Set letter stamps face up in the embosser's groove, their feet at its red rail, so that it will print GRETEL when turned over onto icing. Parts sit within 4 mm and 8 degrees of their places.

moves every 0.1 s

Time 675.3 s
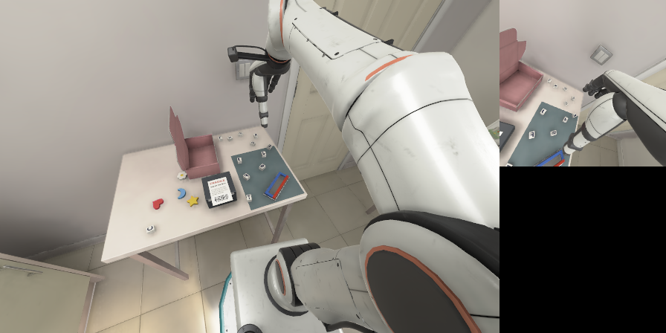C549 R509582386500600500482500598136t521485675i530648677m506649678r482650673l460647646e536534254

hold
R501499500i499500500m500498500
Ri497500500m500473498r500485502l500497502
Ri494500500m501437479r501441491l502469509
Ri493500499m502424446r502417458l509424494
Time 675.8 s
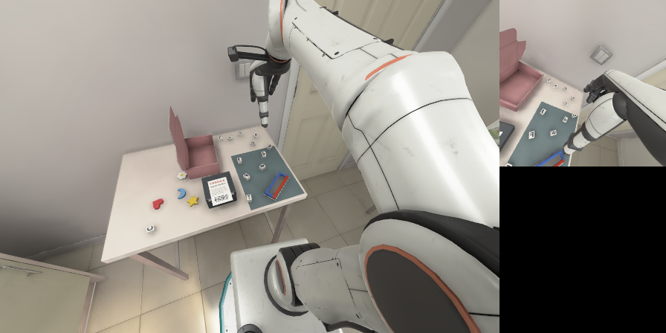C549 R509582386500600500482500598117t521484675i525648677m506599665r483606670l462625654e536534254

Rm503446440r503431425l510415454
Rm502478458r502470436l506447436
Rm501495484l501486452
Rm500499491r501500492l500500482
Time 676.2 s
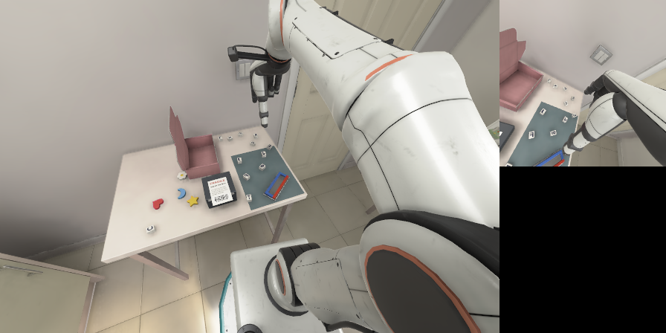C549 R509581386500600500482500598097t521484675i522643678m509562611r485557596l469554591e536534254

Rm500500494r501500497l501500496
Rl501500497 B499504500
B495515500
Rm500500499l501501498 B490530500
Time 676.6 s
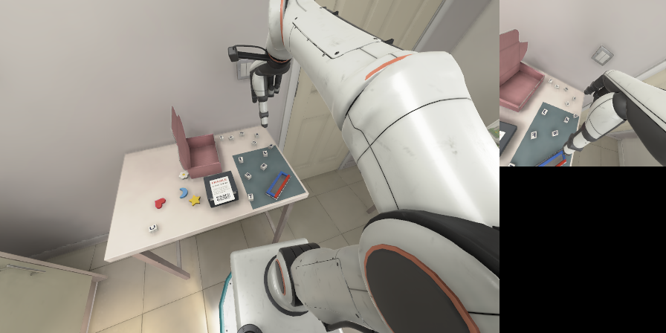C550 R508582386500600499482501598097t521484675i522643678m509562606r486557594l470554587e536534255

Rl501501498 B485543500
B483550499
B482552499
Rl500501499 B483550500
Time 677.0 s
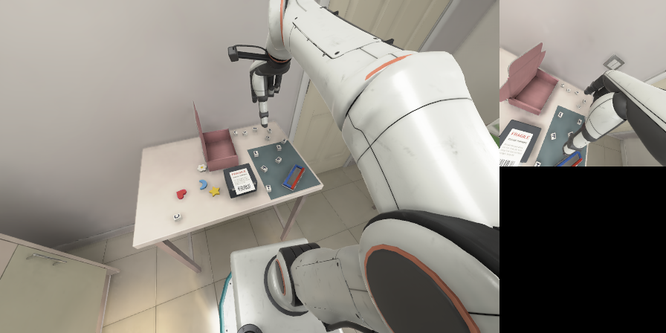C549 R509581386500600500482500598097t521484675i522643678m509562605r486557594l470555586e538534256

R500500499 B486542500
B490531500
B494517500
hold
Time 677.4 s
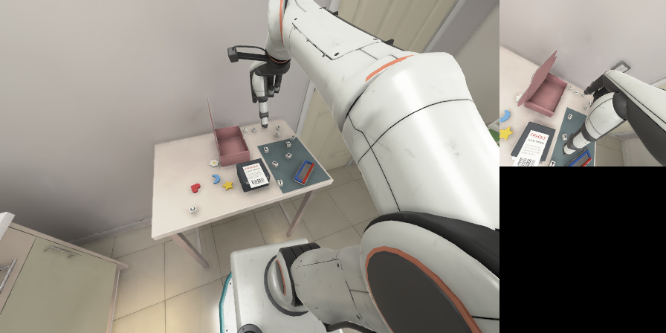C549 R509581386501600500482500598097t521484675i522643678m509562605r486557594l470556585e537534254

hold
hold
hold
hold
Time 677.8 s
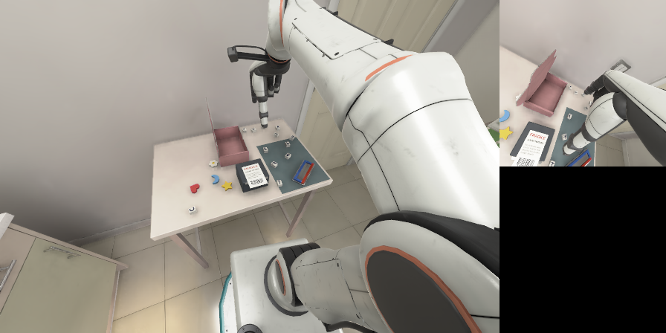C549 R508582386500600500482500598097t521484675i522643678m509562605r486557594l470556585e536534254

hold
hold
Rt500503501i500499500
R501500501t500508501i500493500
R503503506500498500500t500511501i500491500
